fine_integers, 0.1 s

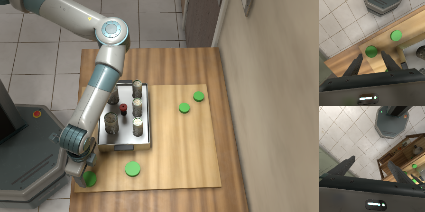R 441 -282 321, 0 0 -100, 0 100 0, 128. L 648 101 71, 0 1 -100, -50 87 1, 73. Base. Camera 1124 -74 1252, -37 39 -85, 68 73 4
44089,-28191,32082,-5,-31392,-18,12800,64793,10099,7067,-8147,30318,125,7304,0,0,0

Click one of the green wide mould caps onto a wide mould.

44084,-28133,32102,-4,-31379,2,12800,64731,9870,6070,-8130,30246,30,7604,11,-5,-2
